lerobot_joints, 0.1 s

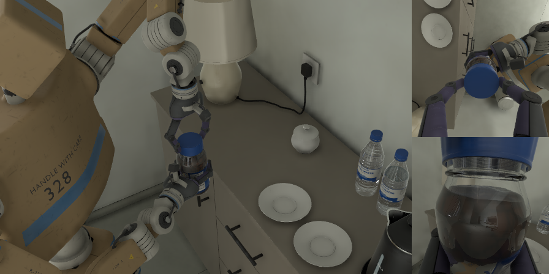R joints 34 -6 -82 76 1 3 120, 298 269 188, 18 98 1, 98 -18 3, 0, tips 0 -10 136, 0 6 136. L joints 144 30 -123 133 -57 31 -116, 289 227 285, 0 0 -100, -56 -83 0, 57, tips 0 39 146, 0 -34 146. Torso joints 544. Camera 647 -663 1103, -26 72 -65, 96 29 -6
{"right_j1.pos": 34.2, "right_j2.pos": -5.9, "right_j3.pos": -81.8, "right_j4.pos": 76.2, "right_j5.pos": 1.2, "right_j6.pos": 3.0, "right_j7.pos": 120.2, "right_grip.pos": 0, "right_thumb_x.pos": 0.0, "right_thumb_y.pos": -10.1, "right_thumb_z.pos": 135.9, "right_index_x.pos": 0.0, "right_index_y.pos": 6.4, "right_index_z.pos": 135.6, "left_j1.pos": 143.8, "left_j2.pos": 30.3, "left_j3.pos": -123.2, "left_j4.pos": 132.7, "left_j5.pos": -57.4, "left_j6.pos": 30.6, "left_j7.pos": -115.9, "left_grip.pos": 45, "left_thumb_x.pos": 0.0, "left_thumb_y.pos": 39.2, "left_thumb_z.pos": 145.6, "left_index_x.pos": 0.0, "left_index_y.pos": -34.4, "left_index_z.pos": 146.0, "t1.pos": 544.2}

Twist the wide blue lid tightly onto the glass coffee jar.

{"right_j1.pos": 36.0, "right_j2.pos": -5.7, "right_j3.pos": -81.7, "right_j4.pos": 75.3, "right_j5.pos": -1.2, "right_j6.pos": 4.8, "right_j7.pos": 121.7, "right_grip.pos": 2, "right_thumb_x.pos": 0.0, "right_thumb_y.pos": -12.1, "right_thumb_z.pos": 137.9, "right_index_x.pos": 0.0, "right_index_y.pos": 8.4, "right_index_z.pos": 135.6, "left_j1.pos": 144.1, "left_j2.pos": 30.4, "left_j3.pos": -123.1, "left_j4.pos": 132.8, "left_j5.pos": -57.4, "left_j6.pos": 30.9, "left_j7.pos": -118.3, "left_grip.pos": 34, "left_thumb_x.pos": 0.0, "left_thumb_y.pos": 7.3, "left_thumb_z.pos": 136.6, "left_index_x.pos": 0.0, "left_index_y.pos": 11.4, "left_index_z.pos": 126.1, "t1.pos": 544.3}
